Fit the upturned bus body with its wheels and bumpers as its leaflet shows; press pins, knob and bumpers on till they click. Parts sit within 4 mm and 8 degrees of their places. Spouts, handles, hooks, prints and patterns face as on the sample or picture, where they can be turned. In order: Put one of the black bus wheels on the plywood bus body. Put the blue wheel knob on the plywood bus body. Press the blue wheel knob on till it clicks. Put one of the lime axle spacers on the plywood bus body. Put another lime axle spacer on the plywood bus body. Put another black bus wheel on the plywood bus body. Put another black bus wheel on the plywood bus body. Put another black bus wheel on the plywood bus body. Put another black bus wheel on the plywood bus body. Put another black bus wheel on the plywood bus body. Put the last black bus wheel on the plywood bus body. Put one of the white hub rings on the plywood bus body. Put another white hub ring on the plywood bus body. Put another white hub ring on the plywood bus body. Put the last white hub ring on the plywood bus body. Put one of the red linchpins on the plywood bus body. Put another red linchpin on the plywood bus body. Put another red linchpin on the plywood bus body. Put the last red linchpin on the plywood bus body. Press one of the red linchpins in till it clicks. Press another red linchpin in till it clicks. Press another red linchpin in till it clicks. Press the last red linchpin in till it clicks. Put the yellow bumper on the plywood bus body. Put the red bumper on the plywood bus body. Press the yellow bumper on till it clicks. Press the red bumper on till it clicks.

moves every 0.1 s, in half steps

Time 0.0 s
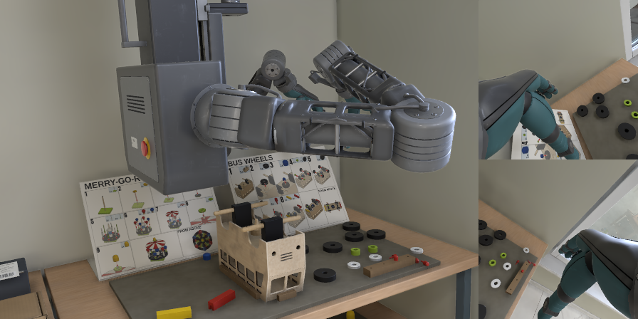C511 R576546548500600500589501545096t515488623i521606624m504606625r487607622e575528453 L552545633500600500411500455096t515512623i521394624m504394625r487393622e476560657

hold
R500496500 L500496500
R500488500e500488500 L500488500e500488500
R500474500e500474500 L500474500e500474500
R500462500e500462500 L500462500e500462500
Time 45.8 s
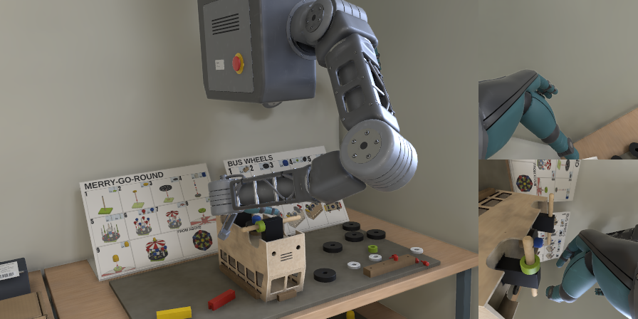C511 R517583550577544547456483588024t515519625i515574625m506544574r490540566e557536452 L603504660500600500411500455096t515512623i521394624m504394625r487393622e526519684

R593482565500500500500
R595486563
R595490565498500501500
R595494563495500503500
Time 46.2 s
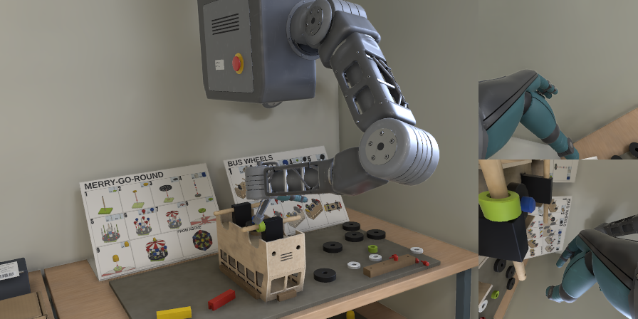C511 R536581563576545546456484588024t515519625i515574625m506544574r490540566e566535452 L602504660500600500411500455096t515512623i521394624m504394625r487393622e526519684

R595496565493500502500
R595508563493500504500e542510523
R593520563492498506500
R589536562490498506500
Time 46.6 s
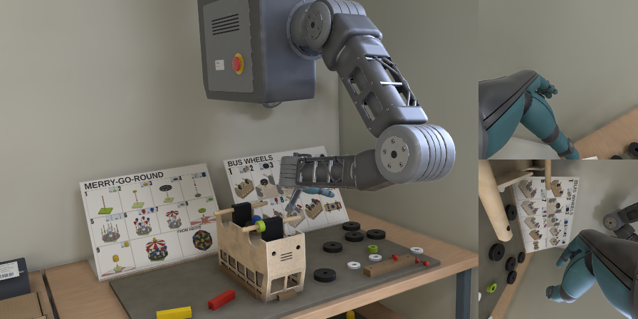C511 R555583576574550544456488589024t515519625i515574625m506544574r490540566e574537457 L603504660500600500411500455096t515512623i521394624m504394625r487393622e526519684

R582550558490498506500
R577562553490500506500
R576570550488500505500
R573576547488500505500e532522552
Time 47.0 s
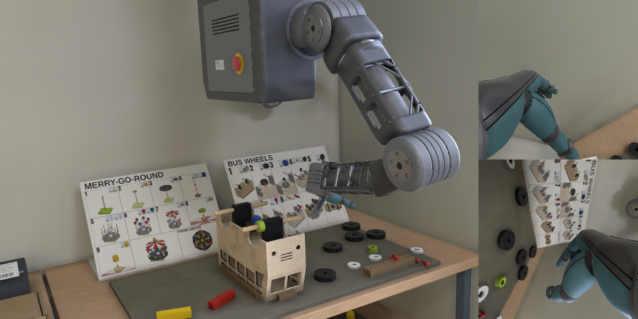C511 R571597587572556540456493589024t515519625i515574625m506544574r490540566e579541465 L602504660500600500411500455096t515512623i521394624m504394625r487393622e526519684

R569578546488498505500
R567582544490498508500
R563584543490500508500
R559588542490500506500
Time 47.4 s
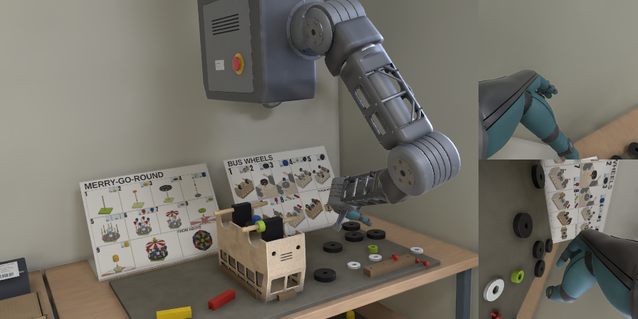C511 R584614596570562536456497590024t515519625i515574625m506544574r490540566e584546476 L602504660500600500411500455096t515512623i521394624m504394625r487393622e526519684

R556588539491498504500
R545578528
R527558517497500503500e499514537
R509534506497500503500
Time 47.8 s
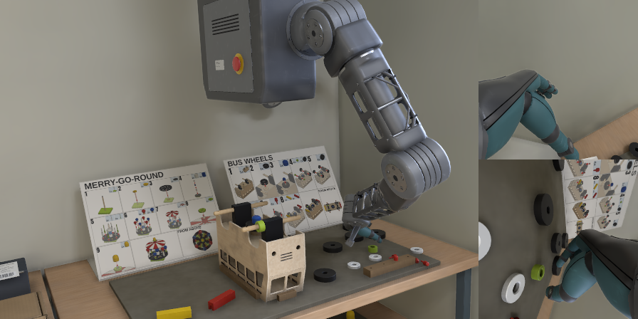C511 R592629601568564535455500589024t515519625i515574625m506544574r490540566e584550486 L602504660500600500411500455096t515512623i521394624m504394625r487393622e526519684

R503512503
hold
hold
hold
hold
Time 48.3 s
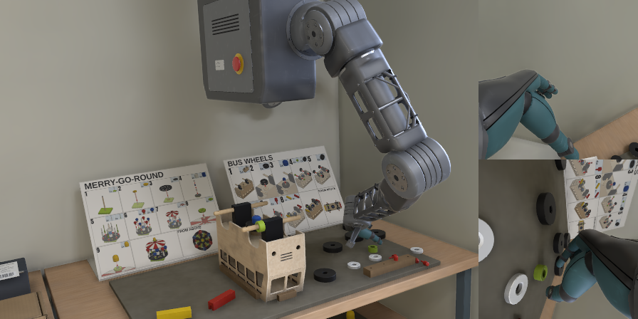C511 R592630601568565534455500589024t515519625i515574625m506544574r490540566e585550487 L602504660500600500411500455096t515512623i521394624m504394625r487393622e526519684

R500512500
R500526500
R498532500
R498528500
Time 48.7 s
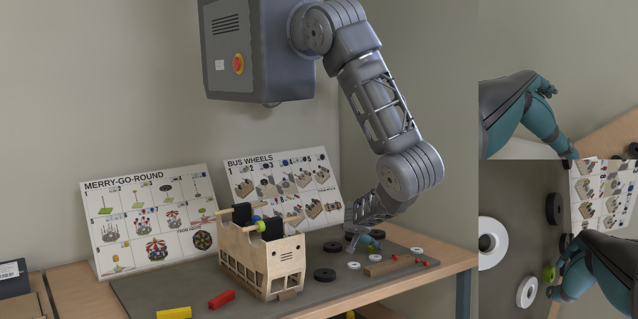C511 R592634601568565534455500589024t515519625i515574625m506544574r490540566e583551489 L602504660500600500411500455096t515512623i521394624m504394625r487393622e526519684

R500522500
R500514502
R500508500
hold
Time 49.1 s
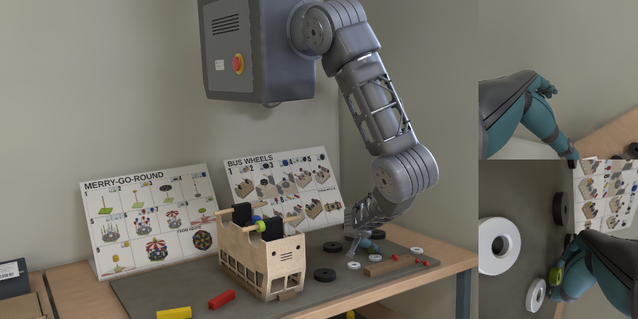C511 R592637601568565534455500589024t515519624i515574625m506544574r490540566e580553490 L602504660500600500411500455096t515512623i521394624m504394625r487393622e526519684

hold
hold
hold
Rt500512500i500489500
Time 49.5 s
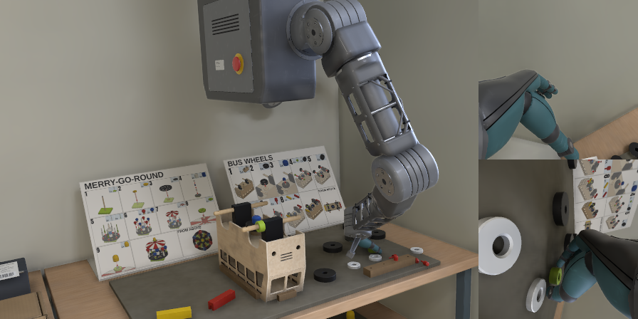C511 R592637601568565534455500589024t515520624i515574625m506544574r490540566e580553490 L602504660500600500411500455096t515512623i521394624m504394625r487393622e526519684

hold
Ri501488500
Rt501507498i501493498
Rt502514496i502486496m500500497r500500497
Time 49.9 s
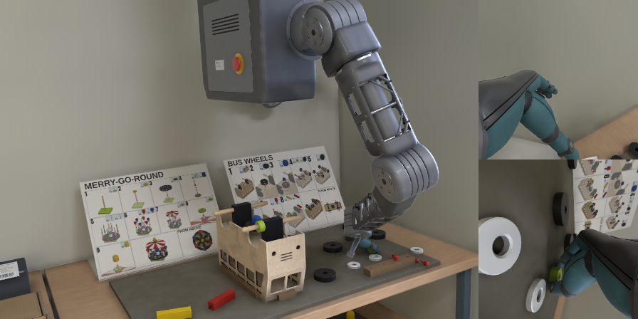C511 R592637601568565535455500589012t514528625i515567626m506544574r490540566e580553490 L602504660500600500411500455096t515512623i521394624m504394625r487393622e526519684

Rt502520493i503480493
Rt502519494m500500497r500500497
Rt502519494i503479493m500500497r500500497
Rm500500497
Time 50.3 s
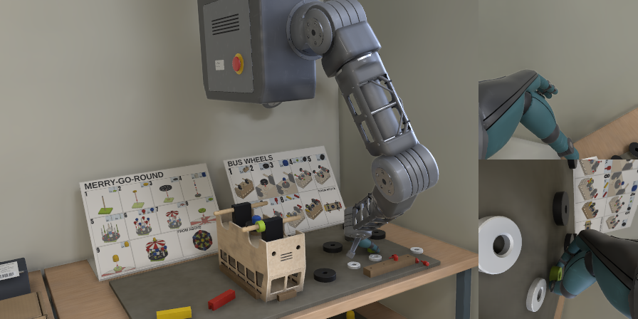C511 R592637601568565534455500589010t514530624i515567625m507544570r490540562e580553490 L602504660500600500411500455096t515512623i521394624m504394625r487393622e526519684

Rm500500497r500500497
hold
R500486498m500500497r500501497
R499460498
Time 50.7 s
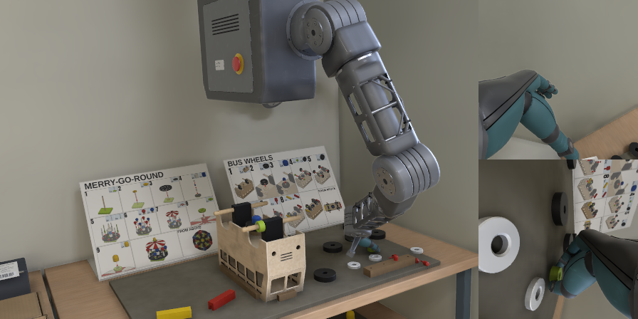C511 R592635601568565534455500589010t514530624i515566625m507544567r490541558e581552489 L602504660500600500411500455096t515512623i521394624m504394625r487393622e526519684

R490436491496502507500t502516495i503483495m500500497r500501498
R474428481489502520500t501510497i502489497m500500497r500501498
R462432470482502530500t501507498i502491498
R459442467479504534500t501509498i501490498m500501498r500501499
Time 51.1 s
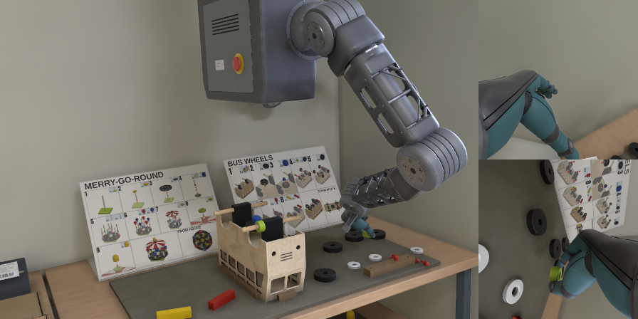C511 R586622596558577527456502590011t514529624i515567625m507544563r490542556e591545484 L603504660500600500411500455096t515512623i521394624m504394625r487393622e526519684

R459454467479504534500t502512497i502488497e557458494
R458460469479504534500t502514496i502486496
R463464468479504534500t502516495i503484495
R464466470479504534500t502518495i503482495
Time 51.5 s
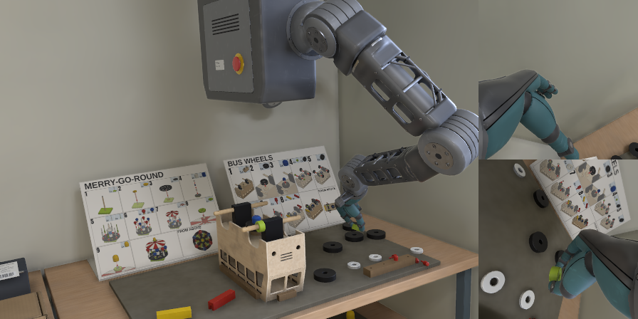C511 R577614589539591513458505591011t515529624i516566625m507545563r490543556e601538483 L602504660500600500411500455096t515512623i521394624m504394625r487393622e526519684

R464470470479504534500t502520494i503480494
R466472473479504534500t502517495i502482495
R464474470479504534500t502519494i502480493
R466472471481504534500t502517495i501482494
